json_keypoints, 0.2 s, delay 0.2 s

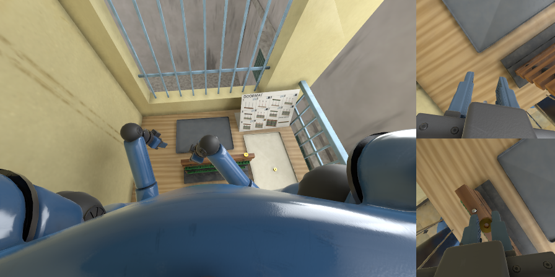R 331 42 314, 16 32 -93, 91 -41 1, 19. L 426 212 308, 22 -22 -95, -71 -70 0, 36. Base. Camera 92 -6 988, 44 -4 -90, -10 -100 0
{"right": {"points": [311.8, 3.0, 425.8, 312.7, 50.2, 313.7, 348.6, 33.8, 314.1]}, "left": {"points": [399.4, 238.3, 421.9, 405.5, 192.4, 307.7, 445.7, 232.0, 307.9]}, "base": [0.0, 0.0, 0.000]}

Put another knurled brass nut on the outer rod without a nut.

{"right": {"points": [306.4, 29.6, 425.7, 313.1, 74.5, 314.1, 331.8, 67.6, 314.3]}, "left": {"points": [399.2, 238.2, 422.0, 405.3, 192.2, 307.8, 445.5, 231.8, 308.0]}, "base": [0.2, 0.1, 0.000]}
